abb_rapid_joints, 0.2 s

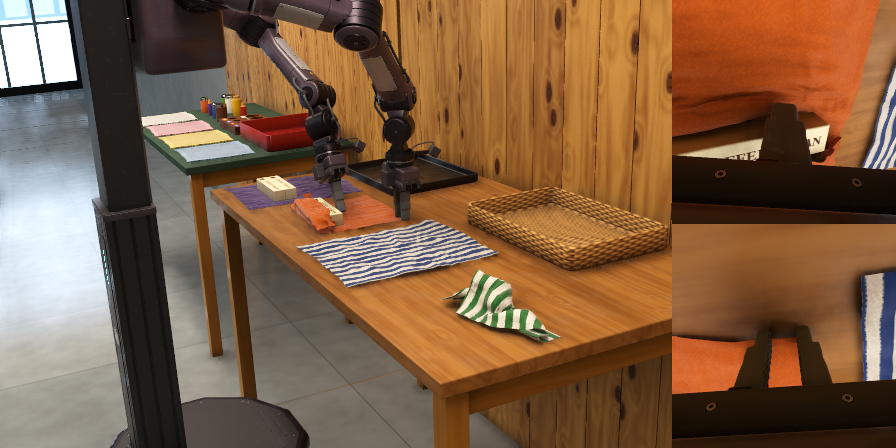R joints 72 15 -122 59 -50 2 -37, 515 -137 13, 0 0 -100, -5 -100 0, 22. L joints 66 17 -117 83 -31 -6 -34, 394 -48 30, -1 -42 -91, -8 -90 42, 0. Torso joints 879. Base. Camera -367 -1773 588, 38 87 -30, 91 -41 -6
T_ROB_R: MoveAbsJ [72.3,15.1,-121.9,59.4,-49.9,2.1,-37.0], vmax, fine, tool0;
T_ROB_R: g_MoveTo 21.6;
T_ROB_L: MoveAbsJ [66.4,17.1,-117.3,82.5,-30.8,-5.8,-34.3], vmax, fine, tool0;
T_ROB_L: g_MoveTo 0.0;
Set_torso [879.4];
Set_base [0.0,0.0,0.0];

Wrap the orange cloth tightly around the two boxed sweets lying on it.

T_ROB_R: MoveAbsJ [72.1,14.9,-121.9,59.1,-49.8,2.1,-37.0], vmax, fine, tool0;
T_ROB_R: g_MoveTo 17.6;
T_ROB_L: MoveAbsJ [66.5,17.2,-117.3,82.5,-30.8,-5.7,-34.4], vmax, fine, tool0;
T_ROB_L: g_MoveTo 2.4;
Set_base [-0.1,0.1,0.0];
